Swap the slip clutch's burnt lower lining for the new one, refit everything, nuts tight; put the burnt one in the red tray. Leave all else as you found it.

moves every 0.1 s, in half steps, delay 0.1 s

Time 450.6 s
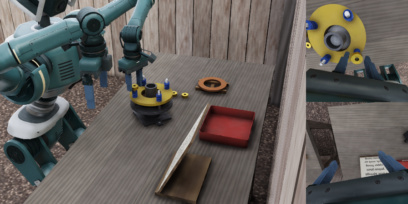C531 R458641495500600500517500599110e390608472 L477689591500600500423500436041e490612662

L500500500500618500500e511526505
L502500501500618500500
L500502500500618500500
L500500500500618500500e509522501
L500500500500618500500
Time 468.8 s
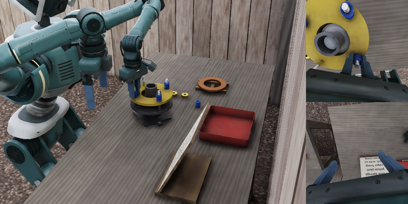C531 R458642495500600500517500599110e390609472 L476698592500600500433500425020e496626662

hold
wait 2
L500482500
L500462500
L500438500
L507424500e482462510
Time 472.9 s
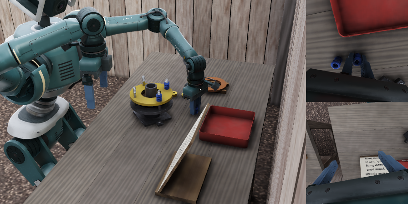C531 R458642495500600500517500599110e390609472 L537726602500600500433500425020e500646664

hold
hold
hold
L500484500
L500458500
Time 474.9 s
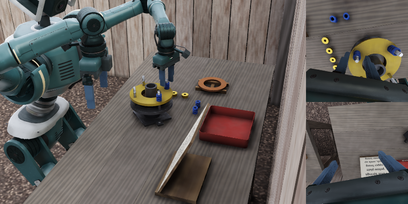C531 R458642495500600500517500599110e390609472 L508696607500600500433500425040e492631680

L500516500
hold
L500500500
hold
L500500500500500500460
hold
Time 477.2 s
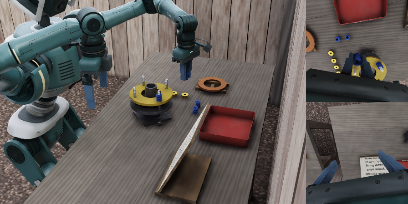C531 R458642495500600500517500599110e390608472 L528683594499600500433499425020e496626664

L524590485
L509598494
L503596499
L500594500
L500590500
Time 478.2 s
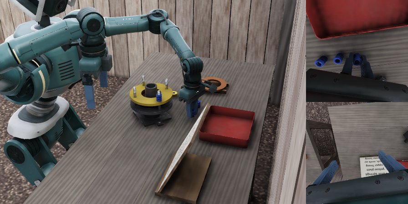C531 R458642495500600500517500599110e390608472 L532722591500600500433500425020e501645656

hold
L500508500
L500518500
L500520500
L500514500
L500506500
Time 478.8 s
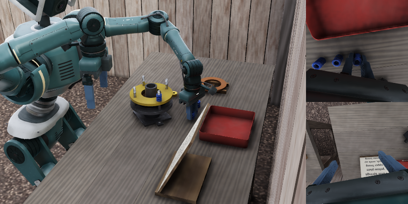C531 R458642495500600500517500599110e390608472 L532725591500600500433500425020e501647656

L500502500
hold
hold
L500500500500500500520
hold
hold
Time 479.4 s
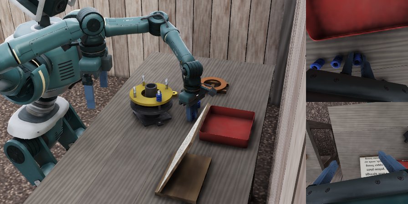C531 R458642495500600500517500599110e390608472 L532726591500600500433500425024e501647656

hold
L500496500
L500474500e499480502
L500448500
L500422500
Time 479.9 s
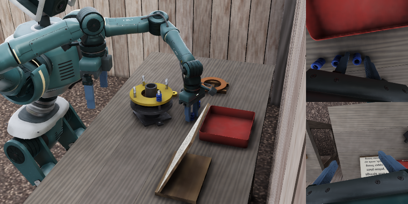C531 R458641495500600500517500599110e390608472 L532724591500600500433500425040e501646656

L500406500
L500398500
L498398499
L489402498
L477406495
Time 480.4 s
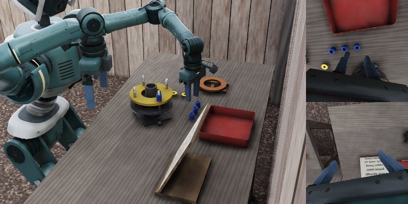C531 R458642495500600500517500599110e390608472 L532699591500600500433500425040e499634658

L451424487e487458506
L426448482e487462506
L409474478
L403494477
L406514476
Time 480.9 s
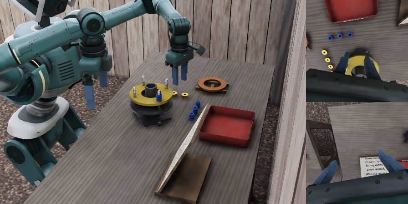C531 R458642495500600500517500599110e391609472 L517681587500600500433500425040e496624660

L413528479
L446552488
L482570495
L498566499
L500546500e505514496
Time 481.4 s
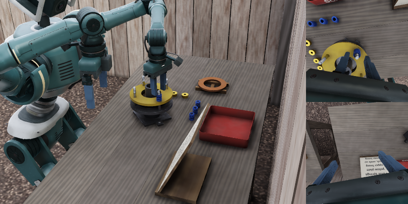C531 R458641495500600500517500599110e390609472 L500692583500600500434500425040e497627658

L500522500
hold
hold
hold
L500500500500500500460
hold
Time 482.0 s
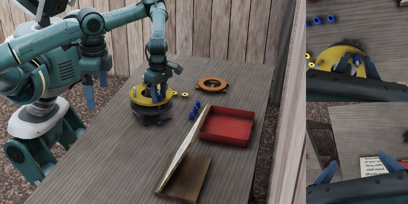C531 R458642495500600500517500599110e390609472 L500698583500600500433500425040e498629658

hold
hold
hold
hold
hold
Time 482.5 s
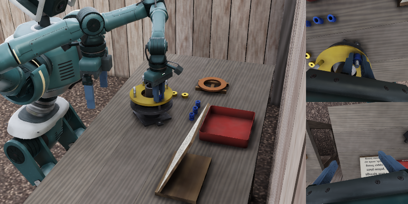C531 R458642495500600500517500599110e390609472 L500698583500600500433500425020e498629658

hold
L500482500
L500462500
L500436500
L506424499
L540434493
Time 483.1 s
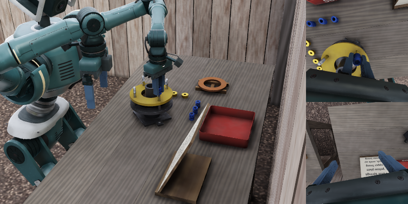C531 R458642495500600500517500599110e390609472 L500688583500600500433500425020e497626658

L577458488
L600486487
L604510487
L587546488
L566578491e513536470
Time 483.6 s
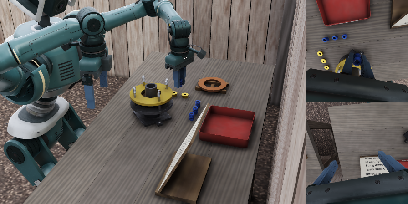C531 R458642495500600500517500599110e390609472 L522682580499600500433499425020e498625653

L537600495
L516610498
L503614499
L498608499
L497588501
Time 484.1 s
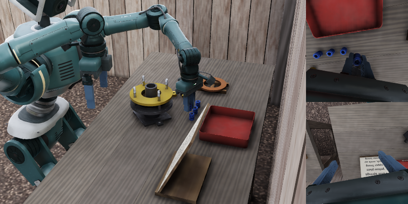C531 R458641495500600500517500599110e390609472 L528710579499600500433500425020e501638648

L499566502
L500534500
L500510500
hold
hold
L500500500
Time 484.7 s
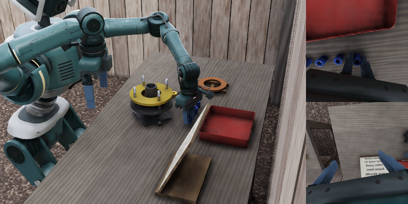C531 R458642495500600500517500599110e390609472 L528722579500600500433500425020e502645647

hold
L500510500
L500518500
L500520500
L500514500
L500508500
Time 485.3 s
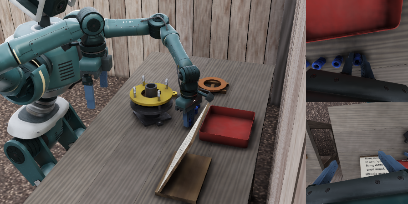C531 R458642495500600500517500599110e390609472 L528725579500600500433500425020e502647646

hold
hold
L500500500500500500520
hold
hold
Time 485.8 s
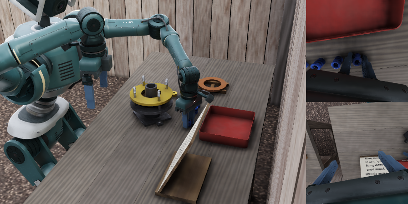C531 R458642495500600500517500599110e390609472 L528726579500600500433500425035e502647646

hold
L500496500
L500474500
L500448500
L500422500
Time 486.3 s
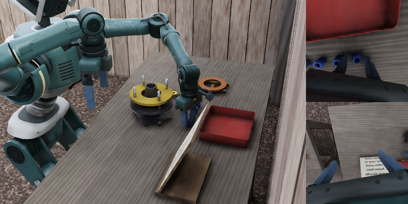C531 R458642495500600500517500599110e390609472 L528722579500600500433500425040e502646646

R502502504 L498404499500500500506
R508510524 L498396499e492444509
R515520550500502500460 L499396502
R524528573500504500460 L499398504
R530534589500504500460e543472526 L496402509
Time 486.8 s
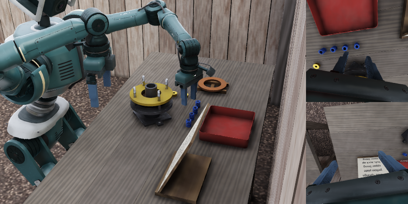C531 R461644502500600500518500598106e393607473 L528696579500600500433500425046e500633649

R533538596500504500461e550468533 L487410530
R532538597e555470536 L476424554
R532538597501504498500e559472541 L468452575
R530538596501504498500e563474546 L460478586
R531538595501504498500e566478553 L457494594
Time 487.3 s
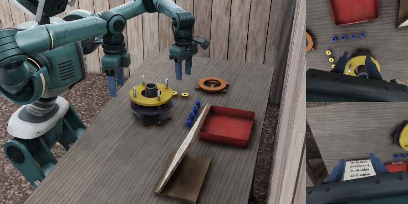C531 R469655528500600500522500598062e407599482 L523677592500600500433500425046e496624660

R533538596500504500500e568484557 L459500595
R533538596501504498500e569488562 L459502595
R533538596501504498500e567492566 L457502594
R531538595501504498500e565496572 L456502596
R530538596500504500500e563502575 L459502595
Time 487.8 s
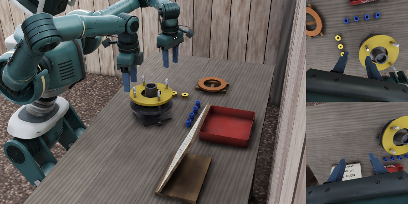C531 R478665553500600500525500597062e426595498 L511676618501600500433500425046e486626686

R532538597500504500500e561508578 L459500595
R533536596501504498500e555512580 L457500594
R531538595501504498500e551518582 L457500594
R531538595501504498500e548524584 L459500595
R531538595501504498500e544530586 L459502595
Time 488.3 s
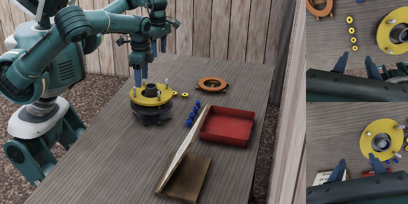C531 R486675579500600499529501596062e442597520 L500676643501600500434500425046e469636708

R530534589501504498500e537532582 L461502589
R525530574e529530569 L468500575
R519522555500502500500e518526553 L476498554
R510512528 L489500528
R503504509 L496500509
